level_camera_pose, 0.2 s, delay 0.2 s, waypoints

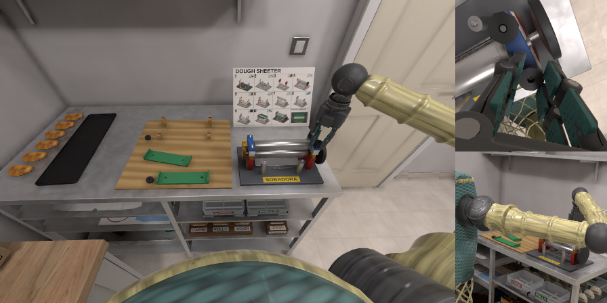R 342 459 510, 0 100 0, 74 0 -67, 25. Base. Head -19 45. Camera 1492, 0 71 70, 100 0 0
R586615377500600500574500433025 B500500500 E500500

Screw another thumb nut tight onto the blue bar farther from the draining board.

R585615377500600500500500400019 E503500
